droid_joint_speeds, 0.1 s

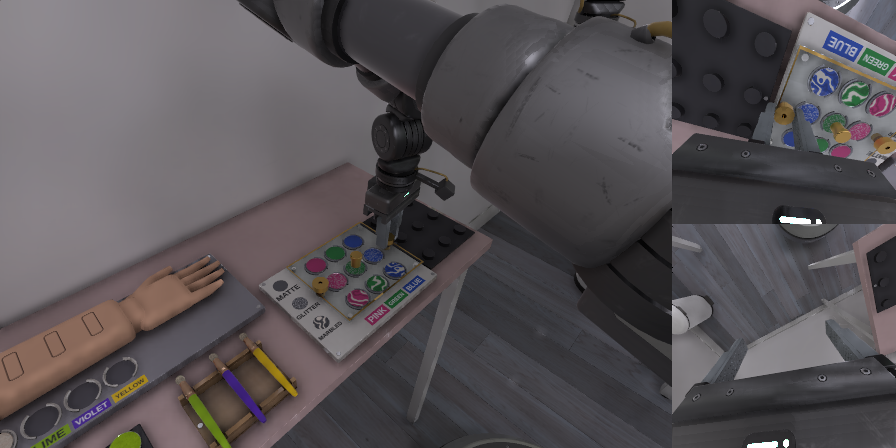R joints 120 36 -116 109 -75 20 159, 506 -279 229, 0 0 -100, 0 100 0, 110. L joints 102 15 -129 109 -53 1 -156, 471 148 40, 0 0 -100, -41 91 0, 25. Torso joints 720. Base. Camera 20 497 521, 69 -37 -63, -45 -89 2

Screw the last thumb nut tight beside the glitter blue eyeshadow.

[0.00, 0.01, 0.00, 0.00, 0.00, 0.00, -0.01, 0.00, 0.00, -0.02, 0.00, -0.01, -0.01, 0.01, -0.03, 0.66, 0.000, 0.000, 0.000, 0.00]
